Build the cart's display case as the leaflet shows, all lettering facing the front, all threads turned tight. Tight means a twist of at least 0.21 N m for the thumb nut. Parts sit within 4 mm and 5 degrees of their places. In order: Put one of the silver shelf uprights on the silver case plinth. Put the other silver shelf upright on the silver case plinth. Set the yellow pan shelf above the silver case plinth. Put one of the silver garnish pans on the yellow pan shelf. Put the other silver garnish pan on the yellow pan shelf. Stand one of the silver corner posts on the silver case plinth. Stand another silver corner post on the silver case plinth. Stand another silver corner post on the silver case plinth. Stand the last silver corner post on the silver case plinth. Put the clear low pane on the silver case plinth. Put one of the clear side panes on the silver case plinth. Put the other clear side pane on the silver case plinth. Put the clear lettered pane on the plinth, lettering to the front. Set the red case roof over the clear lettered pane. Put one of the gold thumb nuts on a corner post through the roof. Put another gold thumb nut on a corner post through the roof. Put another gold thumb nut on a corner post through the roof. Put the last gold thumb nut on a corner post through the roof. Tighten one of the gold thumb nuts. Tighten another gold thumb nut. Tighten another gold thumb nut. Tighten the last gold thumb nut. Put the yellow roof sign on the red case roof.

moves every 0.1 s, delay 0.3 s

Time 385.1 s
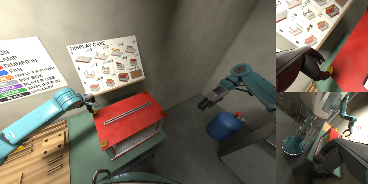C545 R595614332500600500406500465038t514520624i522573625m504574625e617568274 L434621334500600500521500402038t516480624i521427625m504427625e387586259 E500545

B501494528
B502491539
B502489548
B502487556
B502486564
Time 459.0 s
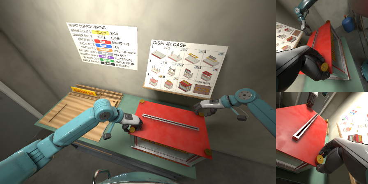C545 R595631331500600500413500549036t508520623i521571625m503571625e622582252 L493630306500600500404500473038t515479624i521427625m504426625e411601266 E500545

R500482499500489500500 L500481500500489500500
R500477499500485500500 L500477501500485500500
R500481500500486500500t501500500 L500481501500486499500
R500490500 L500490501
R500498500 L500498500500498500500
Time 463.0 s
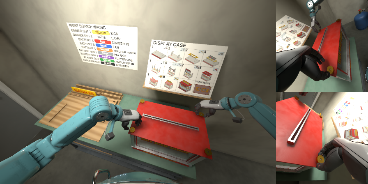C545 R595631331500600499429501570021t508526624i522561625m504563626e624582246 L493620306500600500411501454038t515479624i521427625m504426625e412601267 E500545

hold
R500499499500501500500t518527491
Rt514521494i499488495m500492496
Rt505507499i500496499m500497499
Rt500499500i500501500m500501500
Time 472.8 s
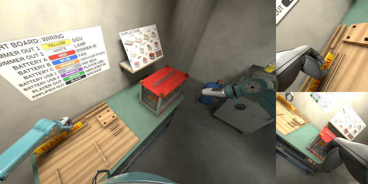C545 R590611334500600500435500576038t515520624i521573625m504574625e626575250 L382666321501600493543493410020t515471624i521436625m504436625e388596232 E500545

L468513494503487502500
L482507497502492501500
L494502499
hold
hold
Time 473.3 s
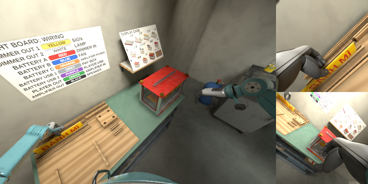C545 R590611334500600500435500576038t515520624i521573625m504574625e626575250 L361674318501600499568499427020t515471624i521436625m504436625e391599234 E500545

hold
L500512500t500498500i500501500m500502500
L500524500501500501500t500497500m500501500
L501527500t500499500m500501500
L501523500t500497500i500502500m500501500
L501514500t501492498i500505499m500503499
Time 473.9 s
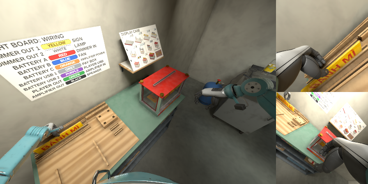C545 R590611334500600500435500576038t515520624i521573625m504574625e626575250 L359676318500600500570500428020t515471624i521436625m504436625e392600235 E500545

Lt500499500i500501500m499500500
Lt500502501i500499501
Lt499502501i500500501m500501501
L500500500t500498501i500504501m500504501
Lt500496500i500506500
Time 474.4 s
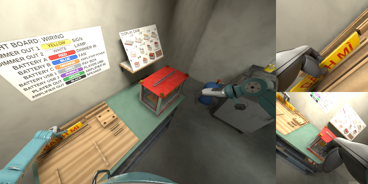C545 R590611334500600500435500576038t515520624i521573625m504574625e626575250 L359686318499600500570501428010t516464623i521440624m504438624e397602240 E500545

Lt500495500i500506500m500506500
Lt500495500i500507500m500506500
Li500506499m500506499
Lt500501500i500502499m500506500
Lt500494498i499506498m500502499
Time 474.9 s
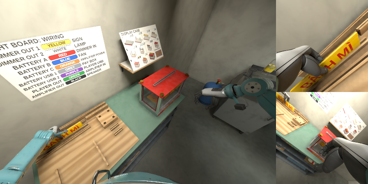C545 R590611334500600500435500576038t515520624i521573625m504574625e626575250 L359686318499600500570501429006t515464624i521443626m504442626e397602240 E500545

Lt501487495i499509496m501503498
Lt502482493i499512495m501504496
hold
hold
Lm500505498
hold
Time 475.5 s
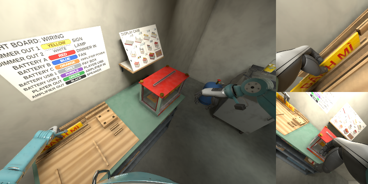C545 R590611334500600500435500576038t515520624i521573625m504574625e626575250 L359686318499600500570501429001t515462624i521447626m504446625e397602240 E500545

hold
L500486500
L501473501
L506466504
L514466509499500500500
L526468516e496497500
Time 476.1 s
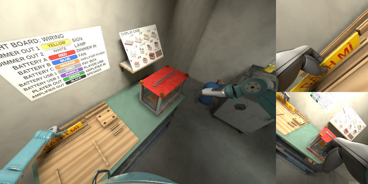C545 R590611334500600500435500576038t515520624i521573625m504574625e626575250 L359684318499600501570501429001t516462624i522446626m504446625e396602239 E500545

L537471520
L543473522499500499500
L545475521
L546477520
L547478520500501500500
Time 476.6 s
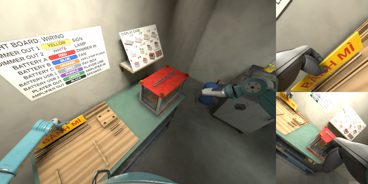C545 R590611334500600500435500576038t515520624i521573625m504574625e626575250 L370667324499600500570500429001t516462624i522447626m504445625e394600236 E500545

L548478519
L549479518
L549479517
L549479516
L549479516
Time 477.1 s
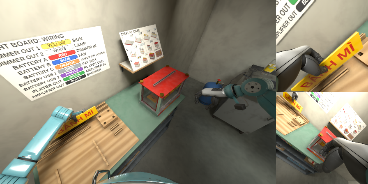C545 R590611334500600500435500576038t515520624i521573625m504574625e626575250 L394654335500600499570500428001t516462624i522447626m504445625e402605245 E500545

L549478515e525500525
L549478514e525498525
L549478513e528497524
L550478513501500500500e531496524
L550478512e532494524
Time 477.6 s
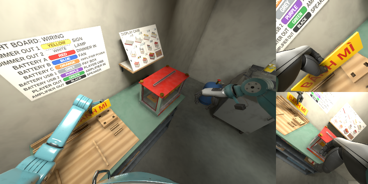C545 R590611334500600500435500576038t515520624i521573625m504574625e626575250 L421643344500600499570500428001t516462624i522447626m504445625e416607257 E500545

L550477511e532491523
L549476510501500501500
L549476510502500502500
L550476509503500502500
L550475507504501503500e530482520
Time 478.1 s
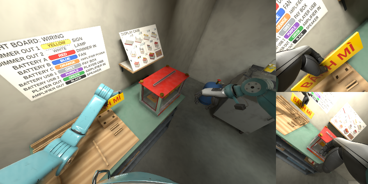C545 R589611334500600500435500576038t515520624i521573625m504574625e626575250 L447632351500600500570500428001t516462624i522447626m504445625e432604271 E500545

L550475506504501504500e523476523
L548475505506500505500e520472525
L546475504507500506500e521470523
L540478502507500506500e521471519
L534480500507500506500e520473514
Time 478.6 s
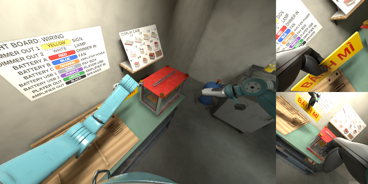C545 R589611334500600500435500576038t515520624i521573625m504574625e626575250 L474619356494600506569508428001t516462624i522447626m504445625e448595282 E500545

L527484499506500505500e518478510
L521487499505500504500e515482507
L514491500503500503500e510487505
L509495500502500502500e506491503
L504498500
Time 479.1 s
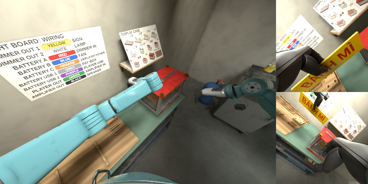C545 R590611334500600500435500576038t515520624i521573625m504574625e626575250 L493608358482597518567525431001t516462624i522447626m504445625e459581291 E500545

hold
hold
B500499500
B504496500
B511490500
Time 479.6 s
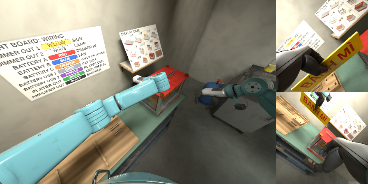C545 R589611334500600500435500576038t515520624i521573625m504574625e626575250 L498605358479595522567530432001t516462624i522447626m504445625e462576293 E500545

L501500501 B518482499
Lt502484495m500506497 B525475499
B531468499
B537463499
B541459499
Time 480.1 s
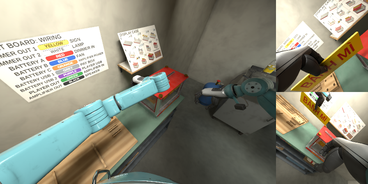C545 R590611334500600500435500576038t515520624i521573625m504574625e627575251 L498605358479595522567530432001t516462624i522447626m504445625e463576293 E500545

B543457499
B545455499
B546454499
B545454499
B543456499
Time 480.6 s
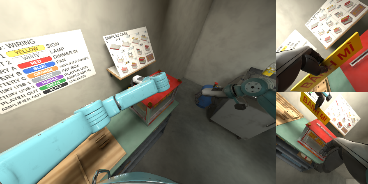C545 R590611334500600500435500576038t515520624i521573625m504574625e626575250 L498605358479595522567530432001t515462624i522447626m504445625e462576292 E500545

B541459498
B537464498
B531469499
B525475500
B519481500
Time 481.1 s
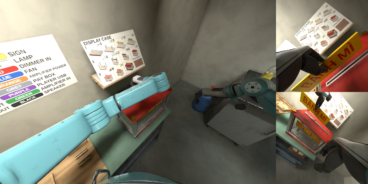C545 R589611334500600499435500576038t515520624i521573625m504574625e626575250 L497605358479595521566530432001t515462624i522447626m504445625e462576292 E500545

B512488500
hold
hold
hold
hold
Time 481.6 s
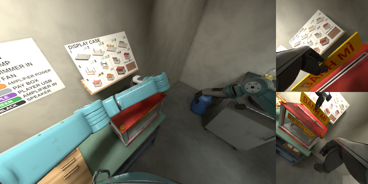C545 R589611334500600499435500576038t515520624i521573625m504574625e626575250 L497605358479595521566530432001t515462624i522447626m504445625e462576292 E500545

hold
hold
hold
hold
hold
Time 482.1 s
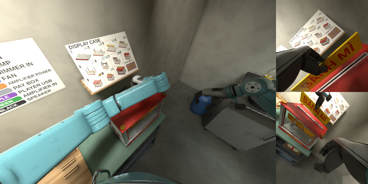C545 R589611334500600500435500576038t515520624i521573625m504574625e626575250 L498605358479595522566530432001t515462624i522447626m504445625e462576292 E500545

hold
L500510505497501496500e497499502
L499519507494502494500e495498503
L499518503498501498500e497499502
L501511496503499503500e501501499
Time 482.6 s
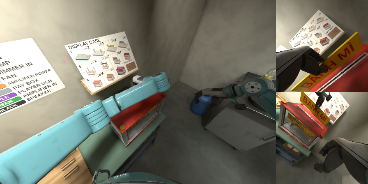C545 R590611334500600500435500576038t515520624i521573625m504574625e626575250 L498605358479595522567530432001t515462624i522447626m504445625e462576292 E500545

L502505494504499504500e502501499
L502501496503499503500e501499500
Le500498501
L500500500500500500500
hold
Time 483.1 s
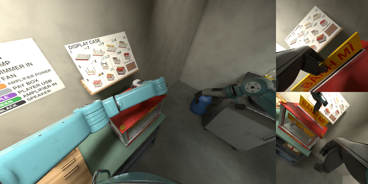C545 R590611334500600500435500576038t515520624i521573625m504574625e626575250 L498612358480596521566529431001t515462624i522447626m504445625e461576293 E500545

hold
Lt503483494i498511496
hold
hold
L500500500
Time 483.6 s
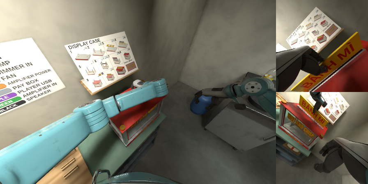C545 R589611334500600500435500576038t515520624i521573625m504574625e626575250 L498612358479595522566530431001t515462624i522447626m504445625e461576293 E500545

L500501500501499501500e501497501
L500502500501499502500e502495502
L500502500501498502500e503495501
L499502500501498501500e503496501
L499501500501499501500e501496501
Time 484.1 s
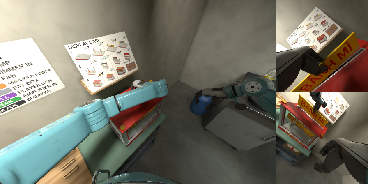C545 R590611334500600500435500576038t515520624i521573625m504574625e626575250 L498613358478595522567531432001t516461624i521445626m504446625e462575293 E500545

hold
L500500500
hold
hold
Lt501484494i499513495
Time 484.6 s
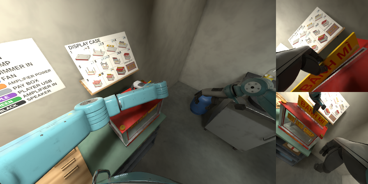C545 R590611334500600500435500576038t515520624i521573625m504574625e626575250 L497614358476594523567533434001t516461624i521445626m504446625e463574294 E500545

hold
hold
hold
L500500500501502501500e497497503
L500500500501503501500e494496504
L500499500501503501500e493497503
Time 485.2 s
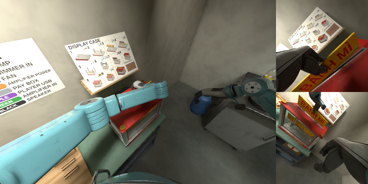C545 R590611334500600500435500576038t515520624i521573625m504574625e626575250 L498614358476594523567533434001t515461624i520446626m504446625e463574294 E500545

L501499500501504500500e493498503
L500500500501504501500e493497503
L500500499501503501500
L500500499500502500500e496496503
hold
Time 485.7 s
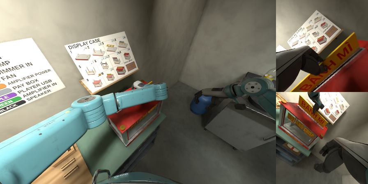C545 R589611334500600500435500576038t515520624i521573625m504574625e626575250 L498614358476594526563535431001t515461624i520446626m504446625e460572295 E500545

hold
L500499500
hold
hold
hold
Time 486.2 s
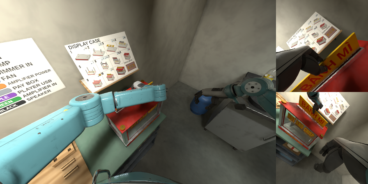C545 R590611334500600500435500576038t515520624i521573625m504574625e626575250 L498614358476593527561536429001t515461624i520446626m504446625e458571296 E500545

L500501500501500500500
L501502500
L501502500
L500502500
L500503500501500500500
L500504499
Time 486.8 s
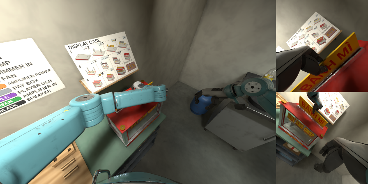C545 R590611334500600500435500576038t515520624i521573625m504574625e626575250 L498615358476593528561536430001t515461624i520446626m504446625e458571296 E500545

L502504498
L502502498499500499500
L500501500496500497500
L497500503493500494500e492494505
L495499506491500491500e488489508
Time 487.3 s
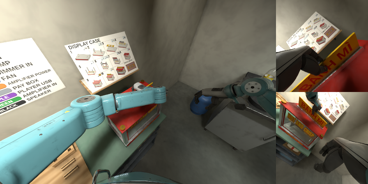C545 R590611334500600500435500576038t515520624i521573625m504574625e626575250 L498616358476593528561537430001t515461624i520446626m504446625e459572295 E500545

L493499507490500490500t500484493e486487509
L493501507490500490500e487487508
L494501507490500491500e488488506
L496501504494500494500e493493504
L499500501
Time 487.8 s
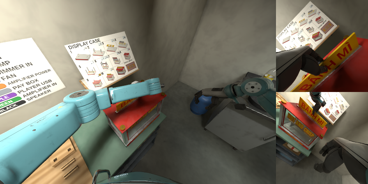C545 R590611334500600500435500576038t515520624i521573625m504574625e626575250 L496617359490598515565518426001t515461624i520446626m504446625e454569298 E500545

hold
hold
hold
L499503501499500499500
L499506501498500499500t501488496i500509497m501504498e500498501
L499505500498500499500t500496499i500503499m500501499
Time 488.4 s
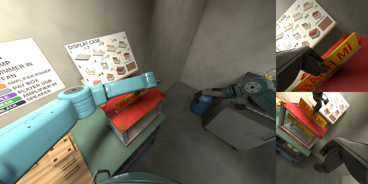C545 R590611334500600500435500576038t515520624i521573625m504574625e626575250 L495618361497600508566508425001t515462624i520446626m504446625e451566300 E500545

Lt500501500i500499500m500499500
Lt500501500i500499500m500499500
Lt500502500i500498500m500498500
Lt500502500i500498500m500497500
Lt500506500i499493499m500494500
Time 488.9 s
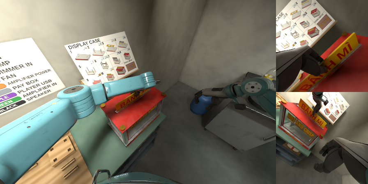C545 R589611334500600500435500576038t515520624i521573625m504574625e626575250 L495619361498600505566505425004t515463624i520444626m504445625e451565300 E500545

Lt500505500i500493499m500494500
Lt500503500i501495499
hold
L500498500i501500500
L500485500e497487504
L502471498t500503500i500498500m500497500e497478507
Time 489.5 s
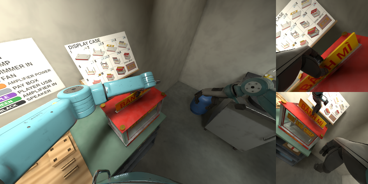C545 R590611334500600500435500576038t515520624i521573625m504574625e626575250 L495619361498600505566505425016t515469624i520437625m504438625e451565300 E500545

L506463493t500508500i500492500m500492500e497476506
L512463487t500514500i500487500m500487500e502474505
L519464480t501517500i500483500m500483500e509471504
L524467475t500515500i500485500m500485500e514471502
L523472476t500510500e514474500
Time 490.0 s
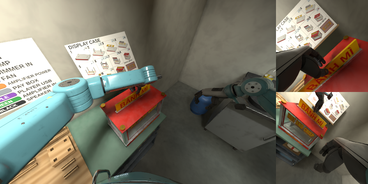C545 R590611334500600500435500576038t515520624i521573625m504574625e626575250 L496609359498600506566505425021t515471624i521435625m504435625e450558302 E500545

L518478481t500505500e512480499
L510488490e508488499
L503496497
hold
hold
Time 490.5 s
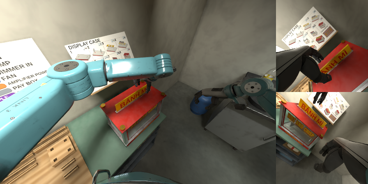C545 R589611334500600500435500576038t515520624i521573625m504574625e626575250 L507593348498600506566506425059t515490624i521416625m504416625e455545303 E500545

hold
hold
hold
hold
hold
